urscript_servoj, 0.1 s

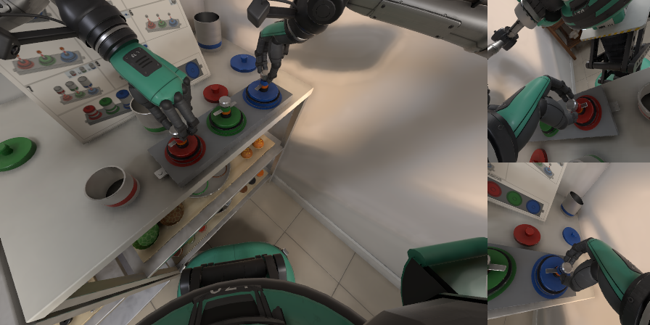R joints 109 54 -88 111 64 -66 50, 588 -138 95, 7 2 -100, 97 22 7, 27, tips 15 26 124, 24 67 125, 7 69 124, -10 42 56, -22 41 51. L joints 97 48 -74 105 127 -86 -69, 420 84 95, -4 -6 -100, 61 79 -7, 30, tips 15 -24 124, 24 -70 125, 6 -70 125, -10 -40 59, -21 -39 53. Torso joints 151. Base. Camera 183 -12 351, 48 -10 -87, -14 -99 4
servoj([1.9108, 0.9368, -1.5402, 1.9418, 1.1232, -1.1533, 0.8809]) # right
rq_move(183) # right
set_thumb([0.015, 0.026, 0.124]) # right
set_index([0.024, 0.067, 0.125]) # right
set_middle([0.007, 0.069, 0.124]) # right
set_ring([-0.010, 0.042, 0.056]) # right
set_little([-0.022, 0.041, 0.051]) # right
servoj([1.7001, 0.8406, -1.2968, 1.8284, 2.2115, -1.5084, -1.2048]) # left
rq_move(175) # left
set_thumb([0.015, -0.024, 0.124]) # left
set_index([0.024, -0.070, 0.125]) # left
set_middle([0.006, -0.070, 0.125]) # left
set_ring([-0.010, -0.040, 0.059]) # left
set_little([-0.021, -0.039, 0.053]) # left
set_torso([0.151])
set_base([0.000, 0.000, 0.0000])

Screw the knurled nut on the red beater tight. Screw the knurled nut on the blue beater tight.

servoj([1.8521, 0.9802, -1.4846, 1.8229, 1.4739, -0.9675, 0.2260]) # right
rq_move(175) # right
set_thumb([0.015, 0.024, 0.124]) # right
set_index([0.024, 0.069, 0.125]) # right
set_middle([0.007, 0.070, 0.124]) # right
set_ring([-0.010, 0.041, 0.062]) # right
set_little([-0.021, 0.039, 0.056]) # right
servoj([1.6898, 1.0052, -1.2951, 2.0077, 2.1090, -1.2461, -0.8636]) # left
rq_move(173) # left
set_ring([-0.010, -0.040, 0.062]) # left
set_little([-0.021, -0.039, 0.056]) # left
set_torso([0.152])
set_base([0.000, 0.000, -0.0001])
